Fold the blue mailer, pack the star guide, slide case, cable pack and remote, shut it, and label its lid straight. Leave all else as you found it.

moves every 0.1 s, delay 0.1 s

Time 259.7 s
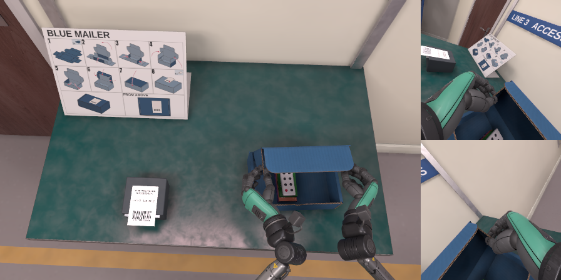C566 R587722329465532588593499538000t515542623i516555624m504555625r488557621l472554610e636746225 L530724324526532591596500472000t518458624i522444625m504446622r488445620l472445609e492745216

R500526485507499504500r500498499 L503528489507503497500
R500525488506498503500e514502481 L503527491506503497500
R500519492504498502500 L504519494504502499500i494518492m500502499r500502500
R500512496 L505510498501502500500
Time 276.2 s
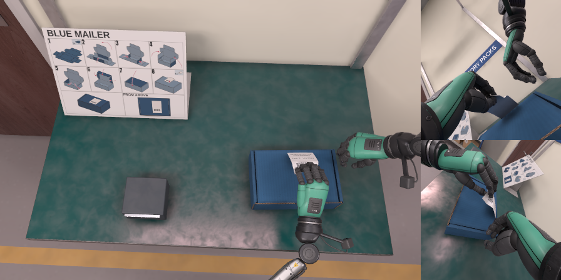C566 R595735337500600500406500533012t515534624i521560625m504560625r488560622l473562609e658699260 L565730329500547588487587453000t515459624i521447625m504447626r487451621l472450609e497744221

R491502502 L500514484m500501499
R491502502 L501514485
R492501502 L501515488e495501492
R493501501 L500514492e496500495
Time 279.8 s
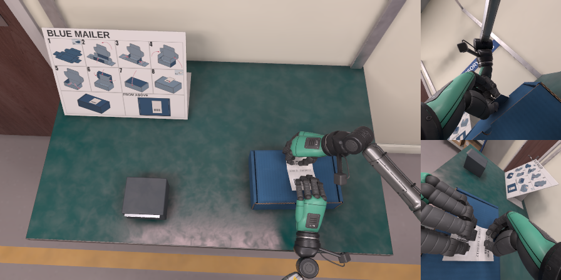C566 R560742342499600501405499530011t515534624i521559625m504559625r488560622l473562609e630700268 L565739321500547588487587453019t516472624i521439625m504438625r487438621l472436609e495746214

R502500497 L500503500t499498500
R502494491t500500501 L499505499t499497501
R501493480 L499506499
R501498476 L500504498t499498501
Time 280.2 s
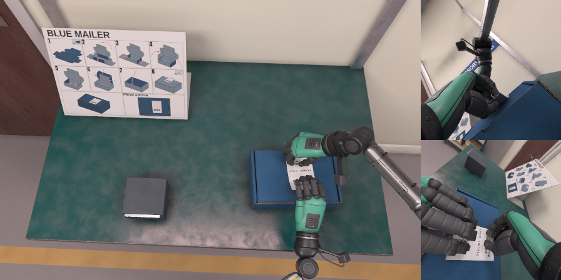C566 R560742341500600500405500530012t515534624i521560625m504560625r488560622l473562609e632700268 L565740321500547588487587453018t515471624i521439625m504438625r487438621l472436609e495747214

R501509483t500500499m500499499e514505496 L501504497t500498500
R501514494t500500499 L500504498
R500512500
R500511500 L499502500
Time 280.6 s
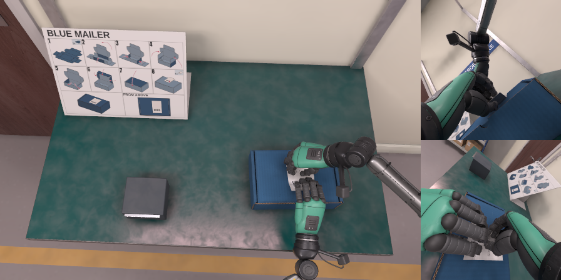C566 R560742334500600501405500530012t515533624i521560625m504560625r488560622l473562609e638702266 L565742320500547588487587453016t514469625i521439625m504438625r487438621l472436609e495747213

Rt500503499
Rt501508498i500497499m500499500
Rt501512497i500495499m500498500
Rt501513496m500498499 Lt500501500
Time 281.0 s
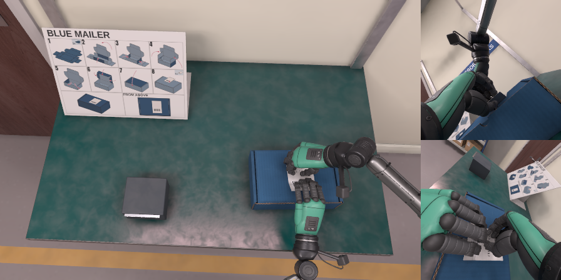C566 R560742334500600501405499530012t515533624i521560625m504560625r488560622l473562609e638702266 L565742320500547588487587453014t515468625i521439625m504438625r487438621l472436609e495747213

R502511500i500496499
Rt499491503i500503502m500503502
Ri501505502m500504502 L501501501t500502500
L501501502
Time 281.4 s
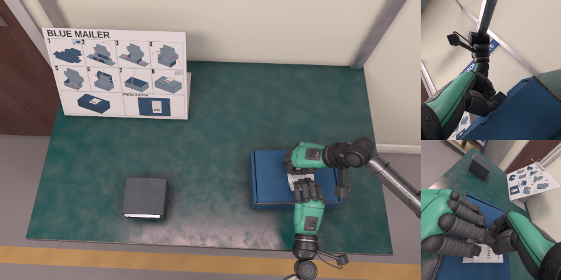C566 R559743334499600501405498530000t516543621i521556624m504557624r488560622l473562609e638702266 L565742320500547588487587453014t515468624i521439625m504438625r487438621l472436609e495747213

Ri501506502m500504502 L501501502t501502500
Rt500493502 Lt501503500
Rt499492502i501506502
Rt499492502m499504502
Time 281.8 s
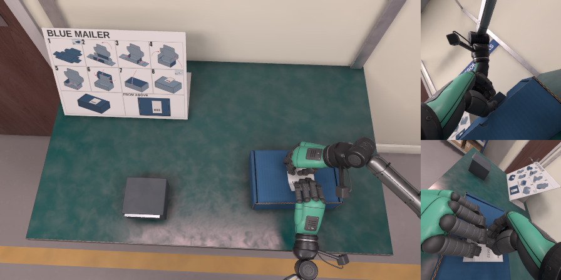C566 R560742334499600501405498530005t515538623i521558625m504559624r488560622l473562609e638702266 L565742320500547588487587453014t515468624i521439625m504438625r487438621l472436609e495747213

R502512501t499491502i501507502 Lt501503501
R502513502t499491502m499504503
R502514503t499491502i500507502 L500501499t501503501
R503515503t499490502m500505503 L500501496t501503501
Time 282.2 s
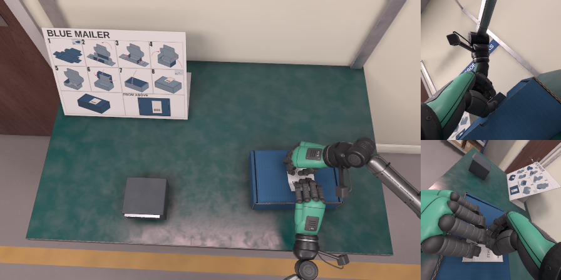C566 R560742334499600501405499530007t515537624i521558625m504559625r488560622l473562609e638702266 L566742320500547588487587453015t515468624i521439625m504438625r487438621l472436609e495747213

R503515503t499490502i500508502 L500502495t501503501
L500502495
Rt499490502i500508502m500507503 L501502491
Rt498490502 L501502485
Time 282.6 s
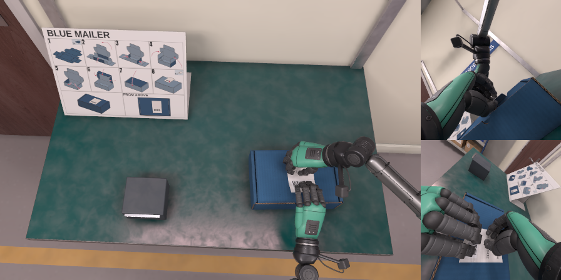C566 R559742334498600501405498530010t516535624i521560625m504558625r488560622l473562609e637702266 L565742317500547588487587453014t516468624i521439625m504438625r487438621l472436609e495747212

L501503481t500504501
L500502482t500504501
L500503488
Ri500504501 L500502495
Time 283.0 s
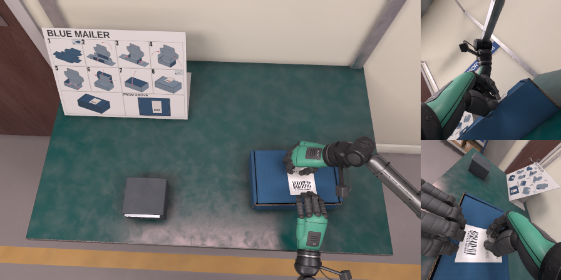C566 R559742335498600501405498530014t515532625i521562626m504560625r488560622l473562609e637702266 L565742310500547588487588453013t516466624i521439625m504438625r487438621l472436609e493748207

Rm499505502 Lt499508501
Rt498494502
R504515502i500503501 Lt498510501
R505507501 L501499500
R507496500t498494501 L501498503t498511502
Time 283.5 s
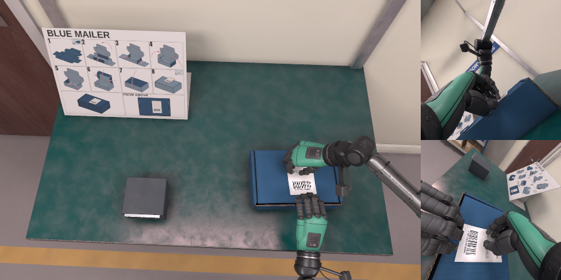C566 R559742335499600500405499530014t516533625i521562626m504561626r488560622l473562609e637702267 L565742310500546589487588454012t516466624i521439625m504438625r487438621l472436609e493748206

R515493497500501499500i500501500 L501493503t498511502
R521495494500502500500t500502499i500497499m500500501 L499488502
R518504493500502500500t501506499i500496499m501496499 L490484497497502500500e485495501
R508512496t501506498m501495498 L477483492493505500500t499503500i500497500m500498500r500497501l500498500
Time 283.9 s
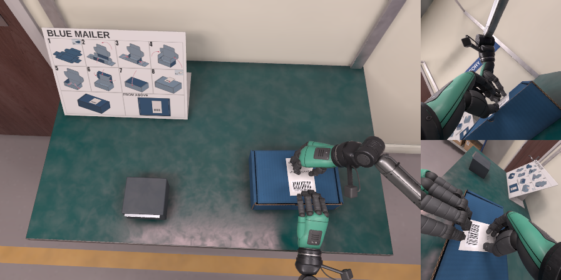C566 R566741333500600500405500532021t514528626i521563626m503565628r488560622l473562609e643702265 L565739311500548588487587453022t514475625i521439625m504438625r487438621l472436609e493748207

R500513499t501504499 L462485495489508500500t501502499i500492500m500492500r500492501l500492500
R499511500m500498499 L452488501487509500500t501506499i500487500m500487500r500490500l500488500
R500504497t501503500 L448490508487509500500t501511499i500483500m500483500r500484500l500485500
R500495494 L447492512487509500500t500513499i500484500m500485500l501486500e439450506
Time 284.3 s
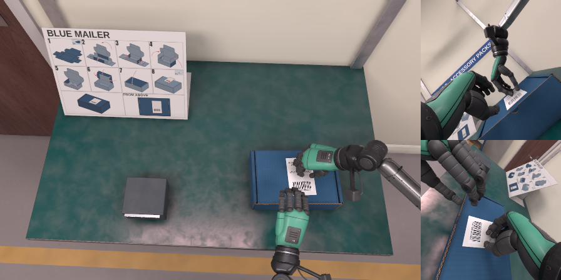C566 R566742332500600501405499532014t514532625i521560626m504560625r488560622l473562609e645703264 L550734309509560579481579442036t515480625i521429625m504428625r487430622l472427609e477741206

R500492483 L447492513486509500500t500509500m500490500r500488500
R500493471 L446491513486509500500r500493500
R500504473 L448490511487509500500l499497500
R500512486t500499500e508503495 L452491511488508499500l499498500
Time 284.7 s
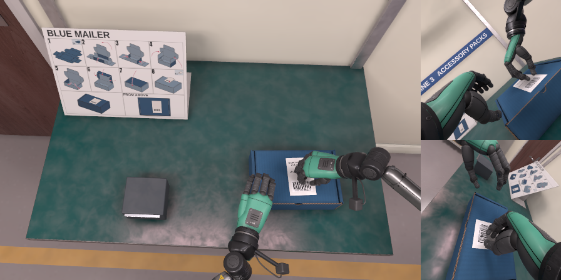C566 R566741324500600500405500532011t515535625i521560626m504560625r488560622l473562609e649704262 L530731314519574565471568432060t515491625i522416625m504416625r487416622l473415609e454719208

R500514498 L459494510489506499500
R500509501 L467495509491504499500
R499502501 L480498506495503499500
R497493501t499500500 L491499503
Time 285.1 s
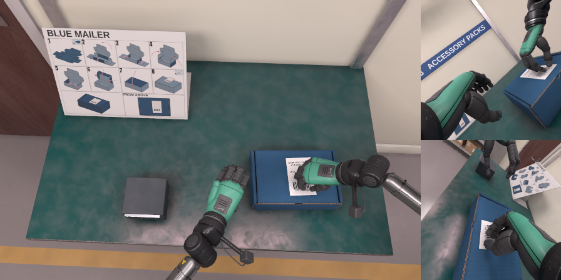C566 R566743323500600501405499532011t516534625i521559625m504559625r488560622l473562609e651704261 L515729317524581553465558427060t515491625i522416625m504416625r487415622l472413609e444698207

R489491501i500501500
R480492500
R482504499 L501500499
R492512500
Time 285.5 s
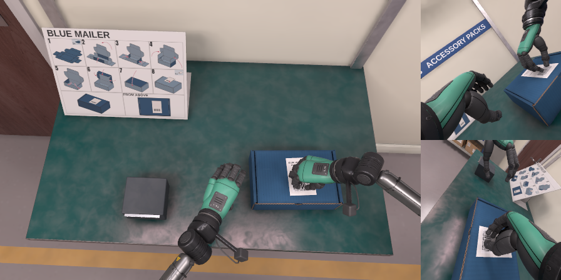C566 R561740323500600500405500532011t515534625i521560625m504559625r488560622l473562609e648703263 L514729318525582552464558426060t515491625i522416625m504416625r487415622l472413609e443696207

R500515500
R501508500
R502498500500502500500
R504484501499503500500t500498500i500501500m500502500r500502500l500502500
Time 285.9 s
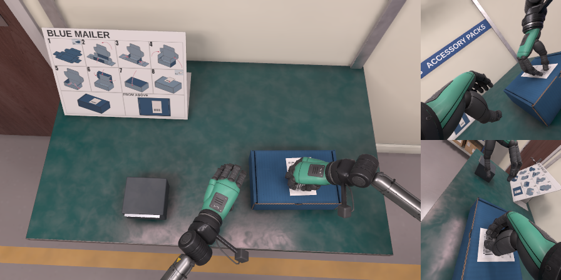C566 R560743323500600501405500532011t515534624i521560625m504559625r488560622l473562609e646705263 L514729317525582552464558427060t515491625i522416625m504416625r487415622l472413609e443696207

R516473502500505500500t500492500i500507500m500508500r500507500l500507500
R532471502500506500500t500487500i500512500m500513500r500509500l500510500
R545479502500506500500t500483500i500516500m500517500r500514500l500513500e532489489
R551487503500506500500t500482500i500518500m500518500r500517500l500518500
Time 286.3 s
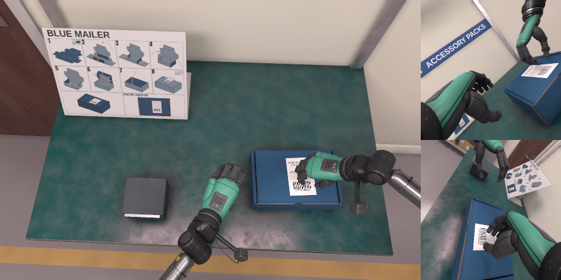C566 R569734323500600500408500539029t515525625i521569625m504569625r488568622l473570609e652702262 L514730318525582552464558426060t515491625i522416625m504416625r487415622l472413609e443696207

R553492504500506500500r500515500
R553494504499505500500
R550493504499505499500
R547493503500505499500l500501500
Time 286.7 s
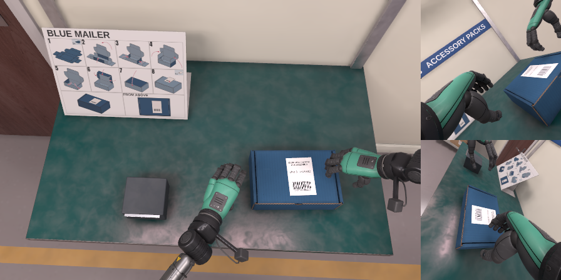C566 R590730325499600500411499546059t515510625i521584625m504584625r488584622l472586609e665699255 L514730318525582552464558426060t515491625i522416625m504416625r487415622l472413609e443696207

R540494502500504500500
R532496502500503500500
R519497502
R508499501
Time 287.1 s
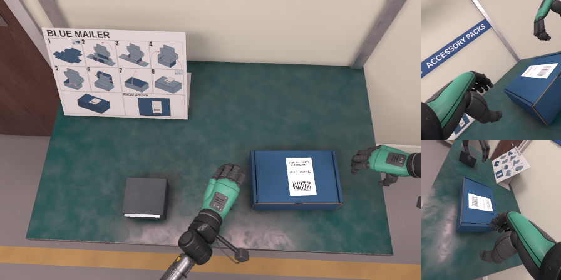C566 R605728326500600501414499551060t515509625i521584625m504584625r488584622l472587609e673697249 L514730318525582552464558426060t515491625i522416625m504416625r487415622l472413609e443696207

hold
hold
hold
hold
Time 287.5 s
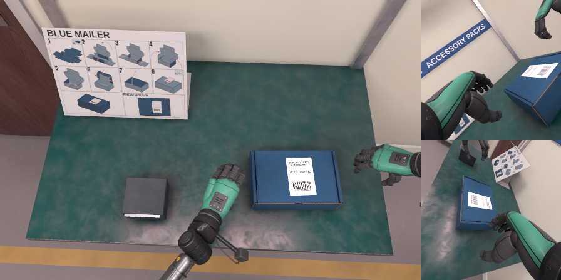C566 R606728326500600500414500551060t515509625i521584625m504584625r488584622l472587609e674697248 L514730318525582552464558426060t515491625i522416625m504416625r487415622l472413609e443696207

L500499499
hold
hold
hold
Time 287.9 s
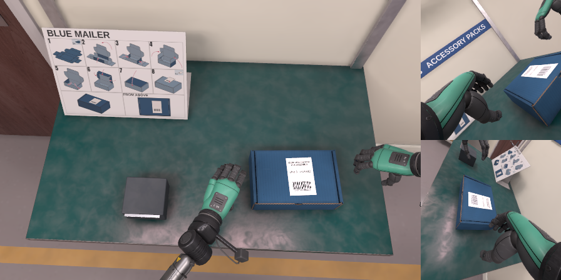C566 R606728326500600500414500551060t515509625i521584625m504584625r488584622l472587609e674697248 L514729317525582552464558426060t515491625i522416625m504416625r487415622l472413609e443696206

done
